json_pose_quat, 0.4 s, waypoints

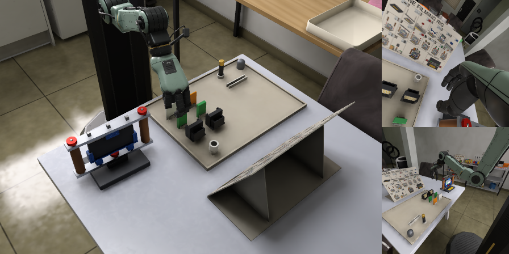R 552 258 959, -2 -2 -100, 93 37 -3, 40, tips 19 26 148, 30 86 150, 8 86 149, -13 49 80. Base. Camera 1455 265 1778, -70 3 -71, 4 100 1
{"arm": {"position": [0.552, 0.258, 0.959], "rotation": [0.002, -0.559, -0.829, 0.015], "gripper": 0.040, "thumb": [0.019, 0.026, 0.148], "index": [0.030, 0.086, 0.150], "middle": [0.008, 0.086, 0.149], "ring": [-0.013, 0.049, 0.080]}, "base": [0.000, 0.000, 0.000]}

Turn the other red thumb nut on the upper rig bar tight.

{"arm": {"position": [0.526, 0.320, 0.897], "rotation": [0.008, -0.460, -0.888, 0.015], "gripper": 0.041, "thumb": [0.020, 0.026, 0.148]}}
